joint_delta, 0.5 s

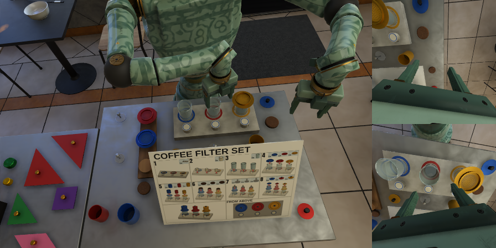R joints 94 13 -94 106 120 -103 115, 380 4 148, 0 1 -100, -18 98 1, 82. L joints 89 39 -76 83 126 -123 58, 543 240 196, -1 0 -100, 47 88 -1, 72. Torso joints 369. Base. Camera 867 -176 838, -52 5 -85, 24 97 -9

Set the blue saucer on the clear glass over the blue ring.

R492741499635488492399499 L500500500500500500500500 B500500500
